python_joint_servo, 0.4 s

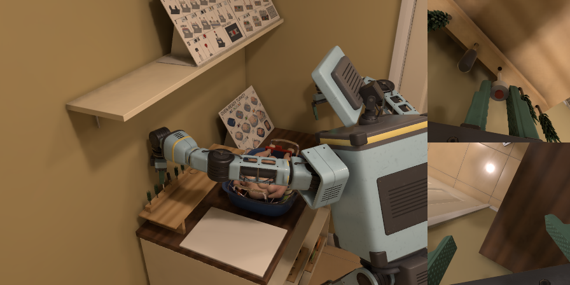R joints 128 17 -101 50 -72 110 -133, 593 -204 226, -27 -10 -96, 21 96 -16, 110. L joints 129 67 -103 43 -90 90 -130, 489 717 178, 4 9 -99, -96 28 -2, 21. Torso joints 431. Base. Camera -855 936 1097, 82 -29 -49, -36 -93 -7
right.servo_j([2.232, 0.300, -1.762, 0.876, -1.249, 1.916, -2.329])
right.gripper.move(0.110)
left.servo_j([2.245, 1.162, -1.802, 0.751, -1.573, 1.569, -2.275])
left.gripper.move(0.021)
torso.move(0.431)
base.move(0.000, 0.000, 0.000)

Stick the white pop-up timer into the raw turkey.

right.servo_j([2.232, 0.301, -1.762, 0.878, -1.249, 1.916, -2.328])
left.servo_j([2.331, 1.211, -1.788, 0.909, -1.618, 1.655, -2.174])
left.gripper.move(0.018)
